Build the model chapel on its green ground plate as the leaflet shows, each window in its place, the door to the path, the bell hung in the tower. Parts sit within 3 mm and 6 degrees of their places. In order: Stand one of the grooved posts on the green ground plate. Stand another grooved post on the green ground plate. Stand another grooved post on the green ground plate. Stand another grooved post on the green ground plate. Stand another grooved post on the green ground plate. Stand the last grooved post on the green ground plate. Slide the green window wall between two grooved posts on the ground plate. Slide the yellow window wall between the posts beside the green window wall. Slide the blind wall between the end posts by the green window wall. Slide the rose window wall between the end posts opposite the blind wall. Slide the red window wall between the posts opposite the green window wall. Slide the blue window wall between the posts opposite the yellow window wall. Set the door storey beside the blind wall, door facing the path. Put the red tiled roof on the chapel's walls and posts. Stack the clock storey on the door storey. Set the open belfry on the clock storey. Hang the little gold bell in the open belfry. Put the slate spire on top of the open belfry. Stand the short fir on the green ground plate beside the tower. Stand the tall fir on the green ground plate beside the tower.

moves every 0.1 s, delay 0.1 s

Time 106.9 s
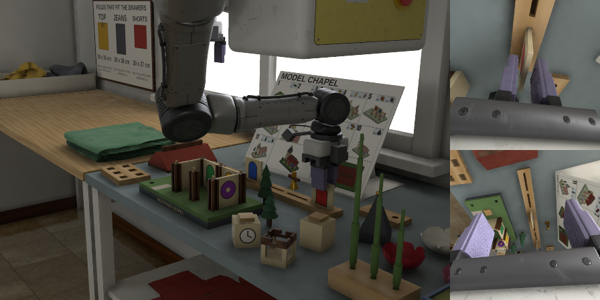C514 R486539639500600500579500561094e562507612 L557600544500600499579501561020e481549515

L499511500
L500506500
hold
hold
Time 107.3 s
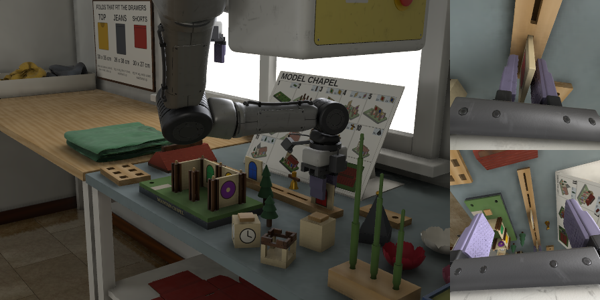C514 R486539639500600500579500561094e562507613 L557603544500600500579501561020e481549514

L500500500500500499480
hold
L500500500500500500500
hold
hold
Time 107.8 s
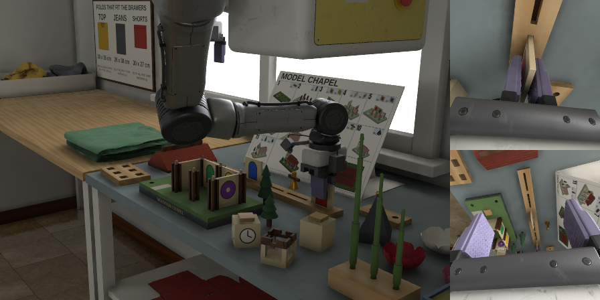C514 R486539639500600500579500561094e562507613 L557603544500600500579500561006e481549514

hold
hold
hold
L500491500
L500480500
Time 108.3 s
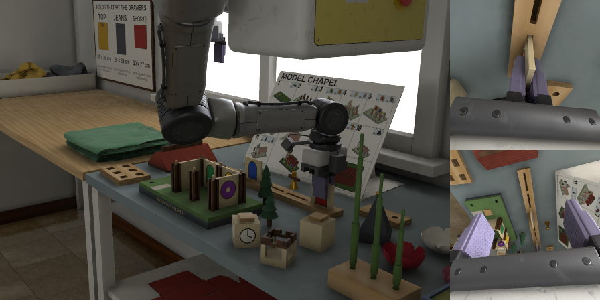C514 R486539639500600500579500561094e562507613 L557603544500600500579500561005e481549514

L499468500
L496459501e493488511
L489454502e487485513
L480454503
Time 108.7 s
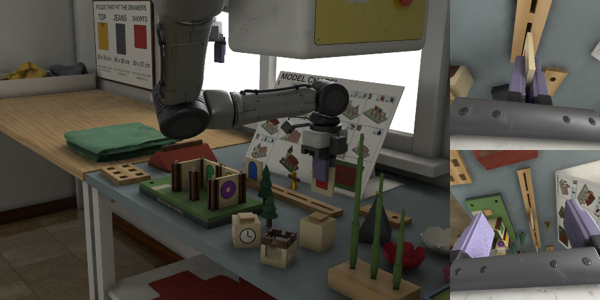C514 R486539639500600500579500561094e562507612 L556588544500600500579500561005e477545518

L469462504e471485507
L459471505e460476509
L451482506e453476504
L448490507e453482494
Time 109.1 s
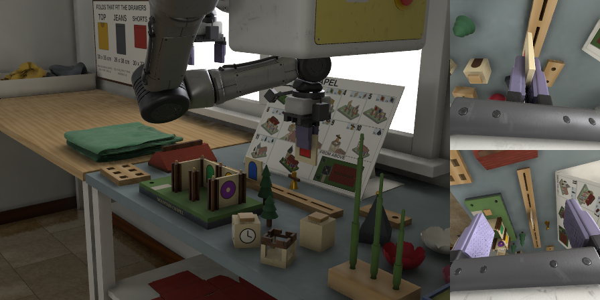C514 R486539639500600500579500561094e562507612 L541572546500600500579500561005e461536521

L447496506
L447498506
L446499507500501501500
L447499507
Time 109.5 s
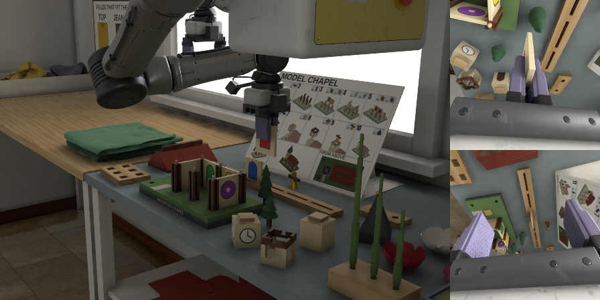C514 R486539639500600500579500561094e562507612 L519570548500600500579500561005e442531514

L447498507
L447498506
L446499506
L449500507e471484477
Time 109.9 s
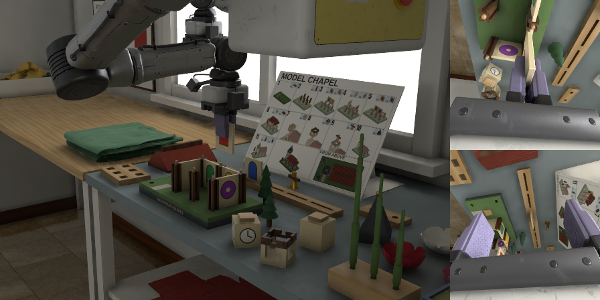C514 R486539639500600500579500561094e562507612 L496570551500600500580500560005e427525503

L457504506e478487481
L468509504
L483513502
L494513501
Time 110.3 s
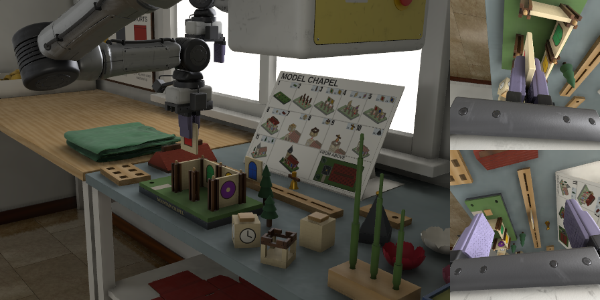C514 R486539639500600500579500561094e562507613 L479572553500600500580501560005e421522496

L499508500
hold
hold
hold
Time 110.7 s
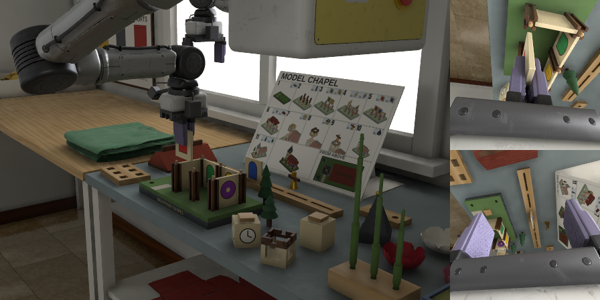C514 R486539639500600500579500561094e562507612 L478575553499600500580501560005e421523496

hold
L501504500499501500500
L501507500498501499500
L501509500
L501508500
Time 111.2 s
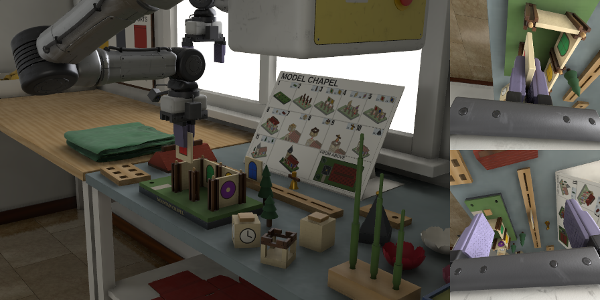C514 R486539639500600500579500561094e562507612 L478577553500600498580501560005e421524496

L501508500
L500507500
L500507500
L500507500
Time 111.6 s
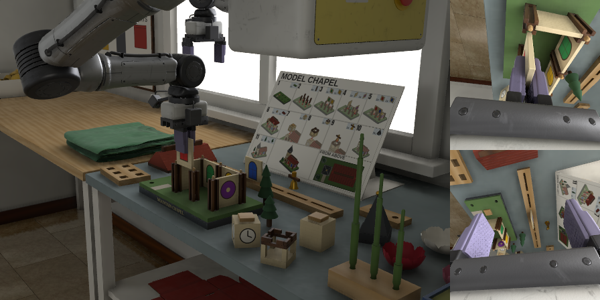C514 R486539639500600500579500561094e562507612 L479580553500600498580501560005e422525495

hold
hold
hold
L500507500
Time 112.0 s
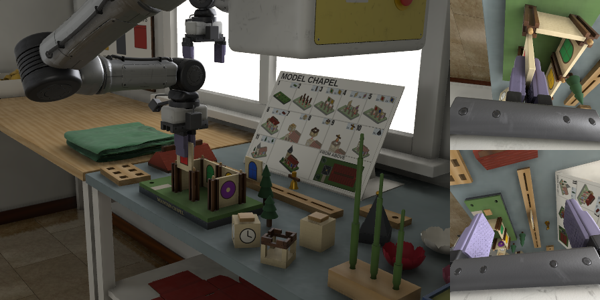C514 R486539639500600500579500561094e562507612 L479582553500600498580501560005e423526495

L500515500
L500521500
L500524500
L500524500e505507499
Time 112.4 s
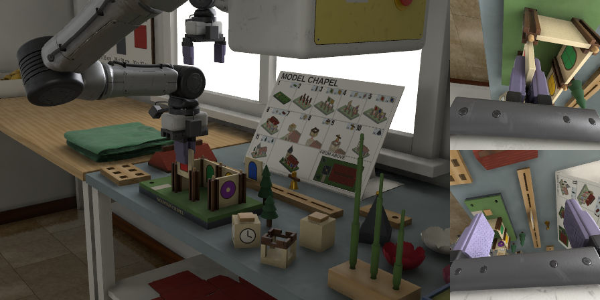C514 R486539639500600500579500561094e562507612 L479587553500600498580501560005e424528495

L500522499
L500516500
L500510500
L500504500
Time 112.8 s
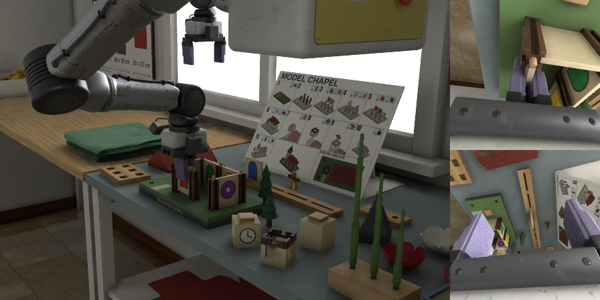C514 R486539639500600500579500561094e562507612 L479597553500600498580501560005e426532494

hold
L500501500
hold
L500501500500500500512
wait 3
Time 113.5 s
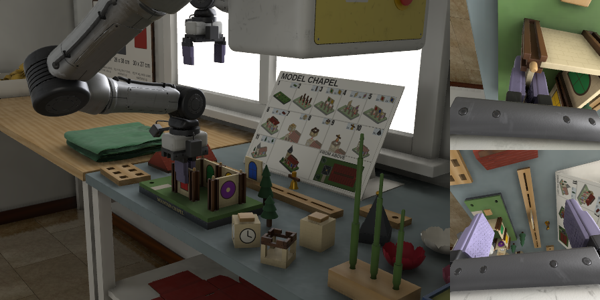C514 R486539639500600500579500561094e562507612 L479597553500600499580501560005e426532494

hold
hold
hold
hold
L500489500500500500503
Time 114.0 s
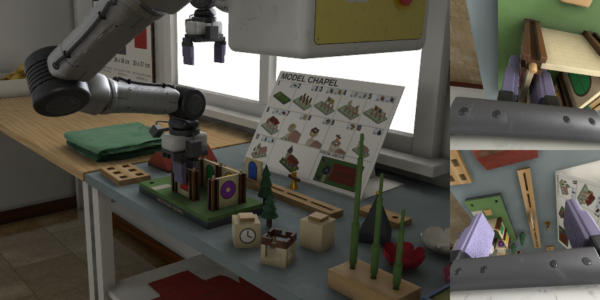C514 R486539639500600500579500561094e562507612 L479598553500600498580501560017e427532494

L501477501
L505466506
L512464512
L525475523e514492530
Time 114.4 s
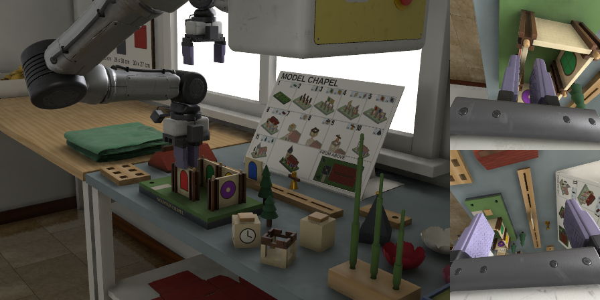C514 R486539639500600500579500561094e562507612 L480587555500600499580501560020e425529495

L537490533e528498539
L542498538
L543499538501499500500
L542499537
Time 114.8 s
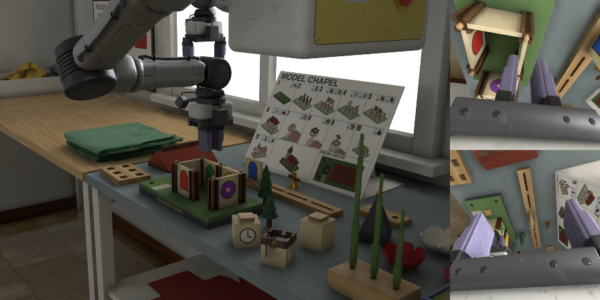C514 R486539639500600500579500561094e562507612 L498582571500600498580501560020e440528514

L541499537
L541501538501500500500e546495532
L539505536
L530515527
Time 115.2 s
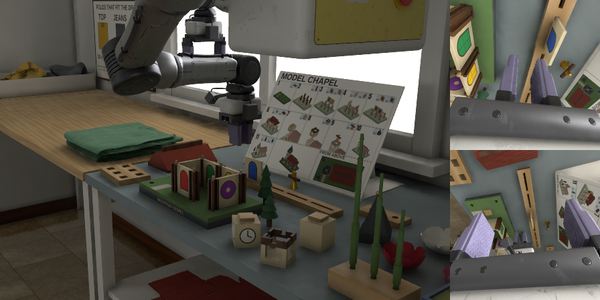C514 R486539639500600500579500561094e562507612 L515583587500600499580501560020e460527528

L520524517501499500500
L508524508
L502518503501500500500
L499510501
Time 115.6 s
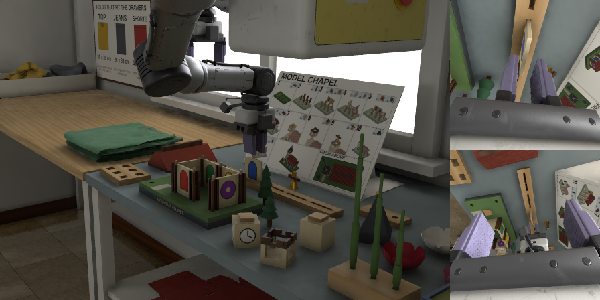C514 R486539639500600500579500561094e562507612 L520591592500600499579500561020e469529530

hold
hold
hold
hold
L500507499
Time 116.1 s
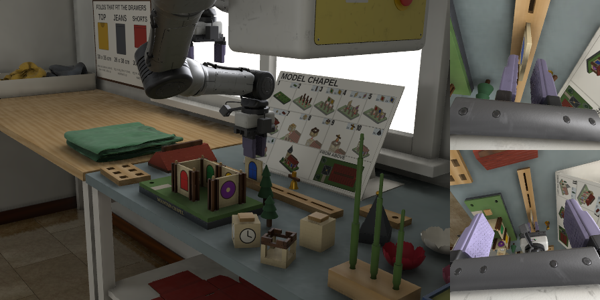C514 R486539639500600500579500561094e562507612 L520593592500600500579500561020e470530529

L500514499
L500519499
L500520499
L500517500
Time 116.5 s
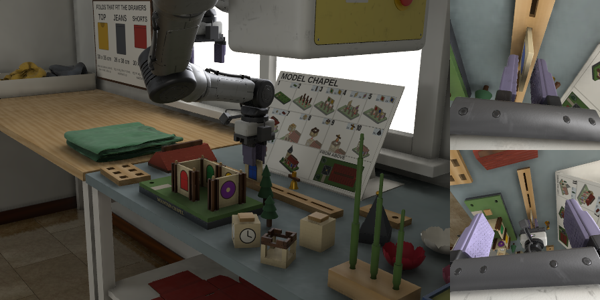C514 R486539639500600500579500561094e562507612 L520599591500600500579500561020e472532528

L500512500
L500506500
hold
L500500500
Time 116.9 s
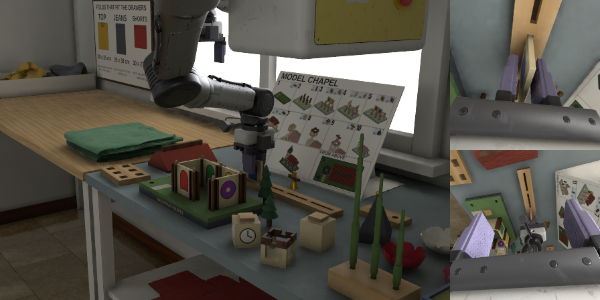C514 R486539639500600500579500561094e562507612 L520603591500600500579500561020e474534528

hold
L500500500500500500480
hold
hold
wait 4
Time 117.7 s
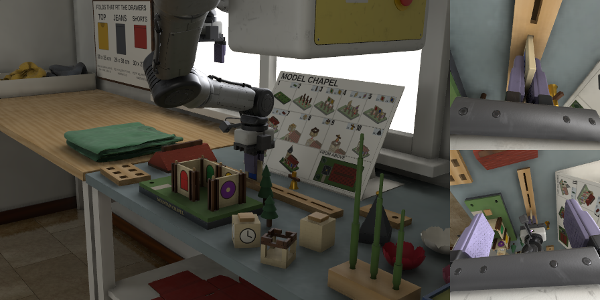C514 R486539639500600500579500561094e562507612 L520603591500600500579500561006e474534528

hold
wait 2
L500491500e495494503
L500480500
L499467499
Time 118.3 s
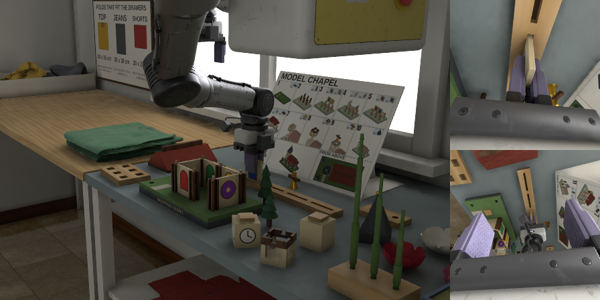C514 R486539639500600500579500561094e562507612 L520601591500600500579500561005e472532528

L497459496
L491456486
L485459475e462489493
L479470465e457493485
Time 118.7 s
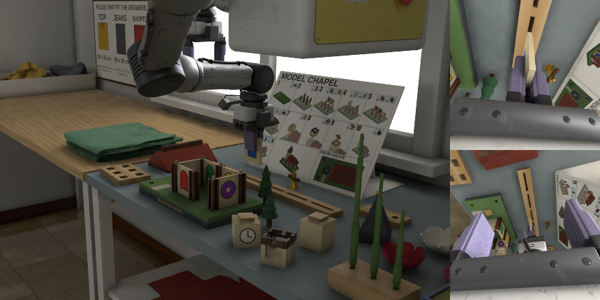C514 R486539640500600500579500561094e562507612 L518583587500600501579500561005e460527527

L475481458e457499478
L474488454499501500500e458502473
L473491453e460502470
L472492452e462501468
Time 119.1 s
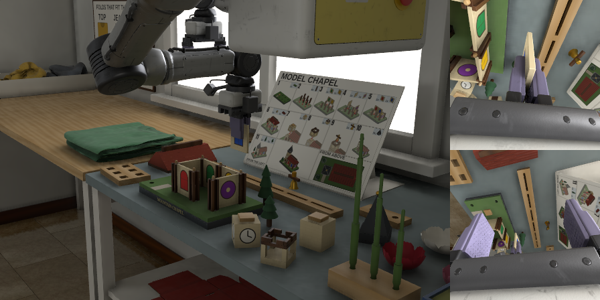C514 R486539639500600500579500561094e562507612 L508575569500600501580500560005e442527516

L473493453e464499467
L473493453
L473493454
L477499460
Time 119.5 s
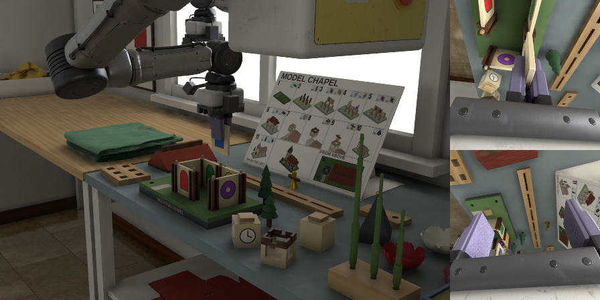C514 R486539639500600500579500561094e562507613 L497572552500600501580500560005e430527505

L482506469
L490511483
L497512493
L500508499
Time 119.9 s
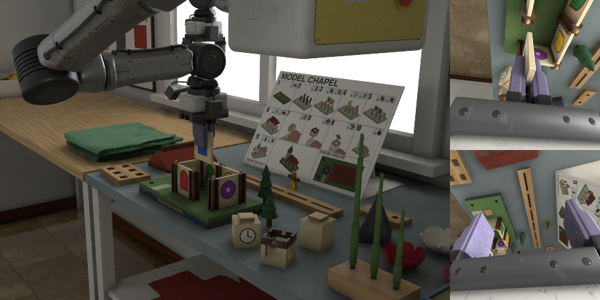C514 R486539639500600500579500561094e562507612 L490574538500600500580500560005e422528492

hold
L499500500
hold
L500500500
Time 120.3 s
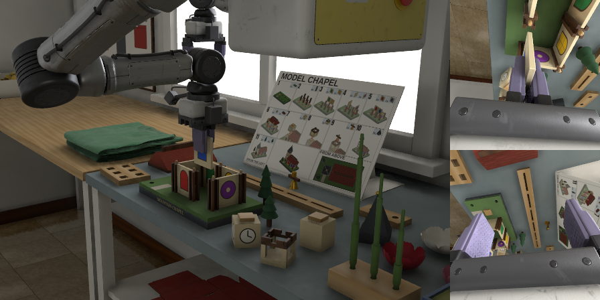C514 R486539639500600500579500561094e562507612 L490575538500600500580500560005e422528492

hold
L500501500
L500507500500501500500
L501513500
L501513500
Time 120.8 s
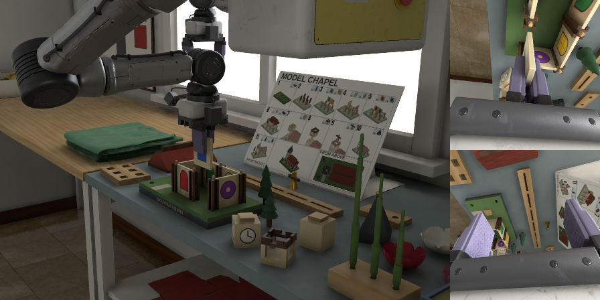C514 R486539639500600500579500561094e562507612 L490577538500600500580500560005e423529492

L500510500
L500507499
L500506499
L500504500
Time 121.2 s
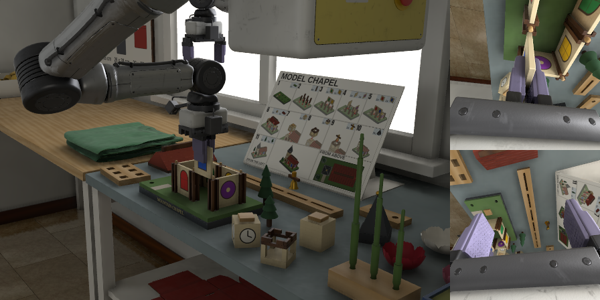C514 R486539639500600500579500561094e562507612 L490581538500600500580500559005e424531491

hold
hold
hold
hold
L500507500
